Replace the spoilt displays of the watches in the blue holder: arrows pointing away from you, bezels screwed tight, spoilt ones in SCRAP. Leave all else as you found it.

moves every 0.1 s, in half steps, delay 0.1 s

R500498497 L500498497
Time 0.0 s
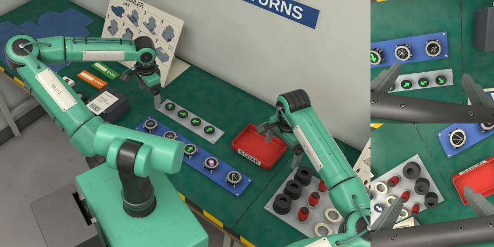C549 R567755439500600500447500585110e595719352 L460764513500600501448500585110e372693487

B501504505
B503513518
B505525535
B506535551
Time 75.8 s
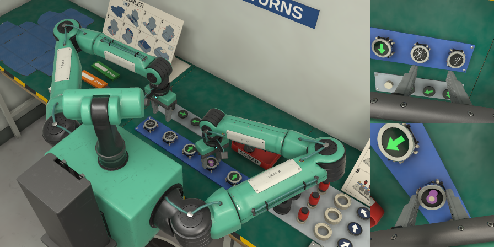C549 R515800464500600500420500440049e588725410 L472777502500600500424500565053e390719545

R499498499
hold
hold
R500496497
R499492499 L501498496
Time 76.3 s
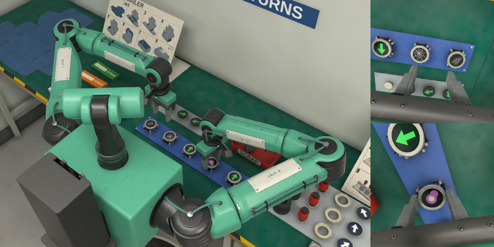C549 R515800464500600500424500435049e588725410 L472777502500600500424500565053e390719545

R499484499 L511498488
R503478497501502499500 L528498477
R514472488503508500500 L555498453
R526464475501516501500 L579500434
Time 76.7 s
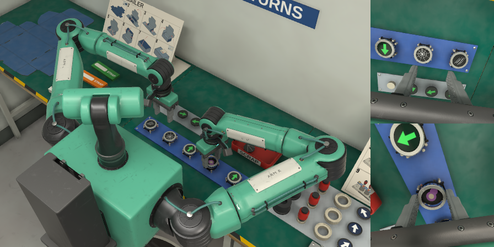C549 R515797464501600500423500436049e589723407 L476777499500600500424500565053e400718546

R554446452499528501500 L593502423e631480487
R578434433500536500500 L593504420
R589430424500538500500e527474352 L591508421
R589436421499538499500 L590518423
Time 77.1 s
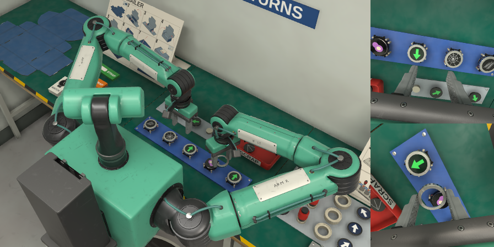C549 R528786453500600501411500454049e594718384 L495778483499600500424499565053e427715541

R590454423499540499500 L590538426
R589472424499540499500 L586558430
R589486424497540500500 L567562445e585528463
R585492429497538500500e486530376 L540552466e555524475
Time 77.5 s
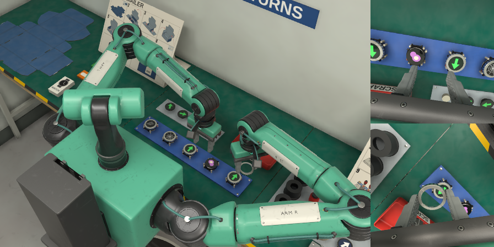C549 R547777437500600501402500481049e594722353 L513787467499600500424499565053e451719531

R564496445499532499500 L515534487
R539496465500522497500 L501522496
R517500485499512499500
L499504501
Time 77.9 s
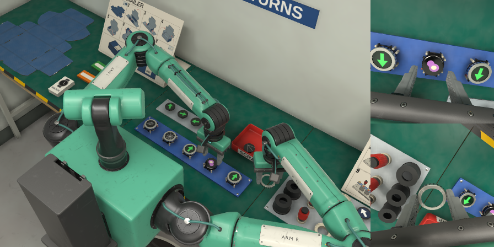C549 R559777427500600500400500501049e592726339 L517794464500600500424500565053e454722530

L499498501
hold
hold
hold
R496498502
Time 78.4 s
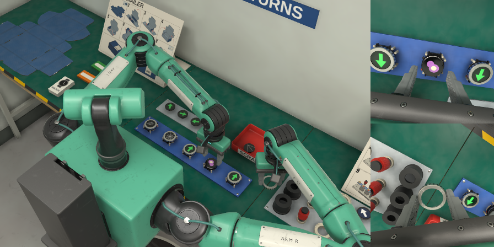C549 R560777427500600500400500502049e592726339 L517794464500600500424500565053e454722530

L496498502
R496496502
hold
hold
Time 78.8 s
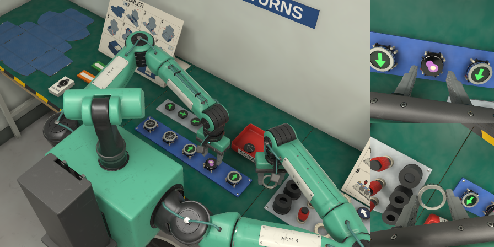C549 R559777427500600500400500502049e592725340 L517794464500600500424500565053e454722530

hold
L497514497
L496528496
L496528496
L497516497
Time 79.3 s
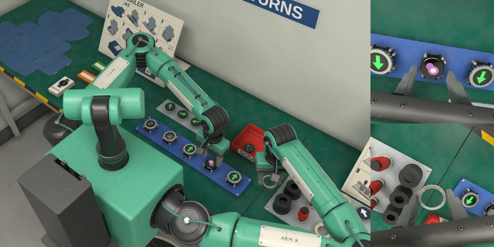C549 R559777427500600500400500502049e592726340 L517798464500600500424500565053e455725530

L496508499
L497504500
hold
hold
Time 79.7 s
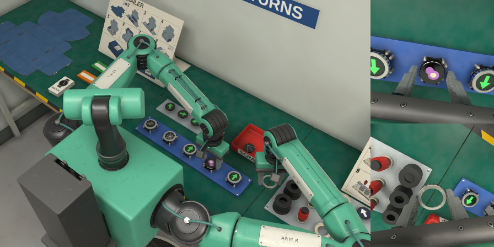C549 R559777427500600500400500502049e592725340 L517800464500600500424500565053e455726530

L499498499500500500496
hold
L497498500501500499496
hold
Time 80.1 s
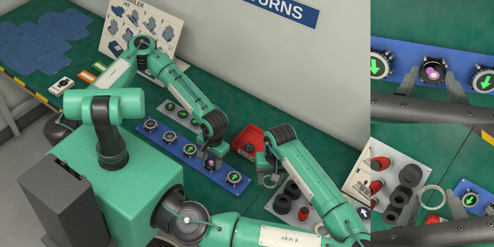C549 R559777427500600500400500502049e592725340 L517800464500600500424500565044e455726530

L497498500500500500496
hold
L497498500500500500496
hold
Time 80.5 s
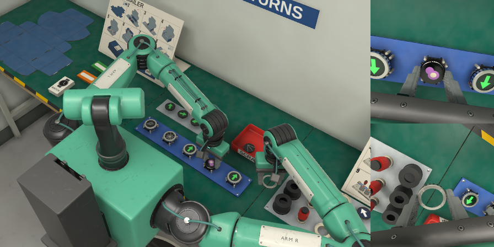C549 R559777427500600500400500502049e592725340 L517800464500600501424500565042e455726530

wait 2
L499494499
L500486500
L514476502
L536470509
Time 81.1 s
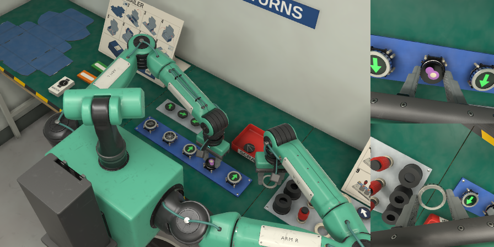C549 R559777427500600500400500502049e592725340 L518797464500600501424500565042e455724530

L573476517
L605484526
L621492530e558510456
L622496531500502497500e561512450
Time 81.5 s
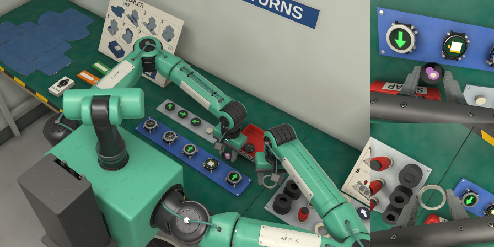C549 R559777427500600500400500502049e592725340 L538794469499600500424499565042e464725523

R496498499 L622496531e565518443
L615498530e564520439
L588498520
L556498514
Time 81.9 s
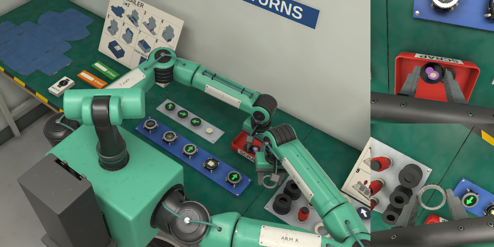C549 R559777427500600500400500502049e592726340 L561794474499600500424500565042e476728512

L526498508
hold
hold
hold
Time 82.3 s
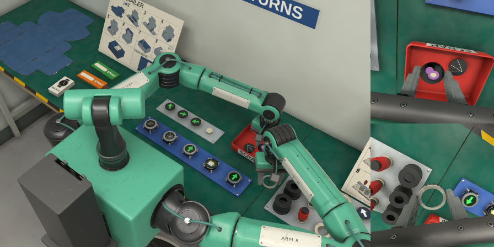C549 R559777427500600500400500502049e592726340 L564794475500600500424500565042e478729510

L497506500
L497518500
L497528500
L497532500
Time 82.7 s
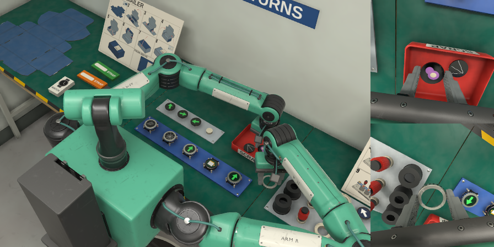C549 R559777427500600500400500502049e592726340 L564797475500600500424500565042e478731510

L499530501
L499526501
L497518500
L496514499
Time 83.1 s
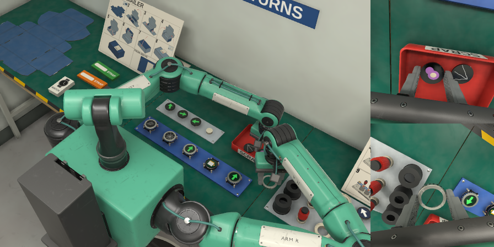C549 R559777427500600500400500502049e592726340 L564803476500600500424500565042e478735510

L497508500
L497506500500500500511
hold
hold
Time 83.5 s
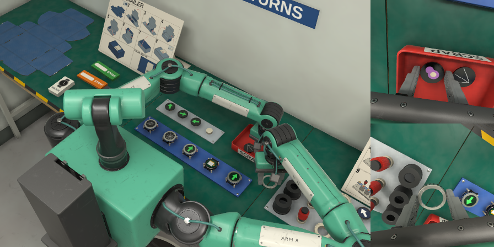C549 R559777427500600500400500502049e592726340 L564805476500600500424500565053e478736510

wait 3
L499486499
L497474500
L497462500e500474497
L494458500e499472499
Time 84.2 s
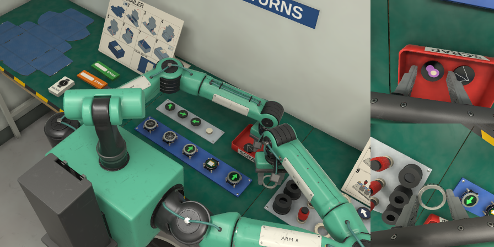C549 R559777427500600500400500502049e592725340 L564802476500600500424500565053e478733510

L483464509500490500500
L467476521500478500500
L437486543500464500500
L411490559500454500500
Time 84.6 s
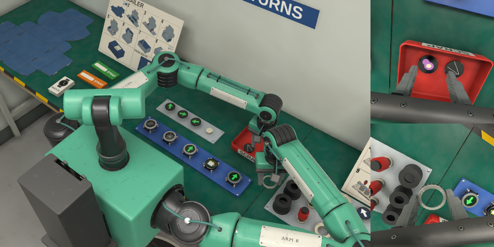C549 R559777427500600500400500502049e592725340 L560796478500600500418500557053e472729516

L396494569500450500500e410480577
L393498569500450500500e403482573
L394498568500448500500e403484565
L394498568500448500500
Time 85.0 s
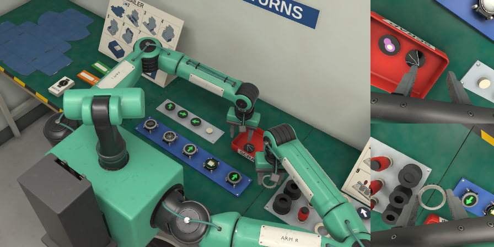C549 R559777427500600500400500502049e592725340 L539795493501600501403501525053e452725532

L393500569499448501500
L394500571499448501500
L396498569499448501500e392492538
L400498565500450500500e395490529
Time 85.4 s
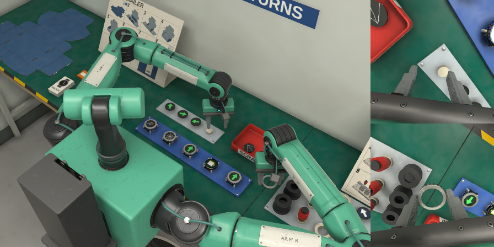C549 R559777427500600500400500502049e592726340 L518795508501600500401501487053e429723542

L423498549500460500500e423492517
L451500531500470503500e451502511
L476498513500484503500e479502505
Le496504502
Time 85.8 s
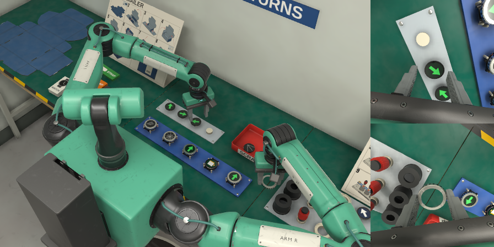C549 R559777427500600500400500502049e592726340 L504795517500600500408500461053e417723545

hold
hold
hold
L499514501
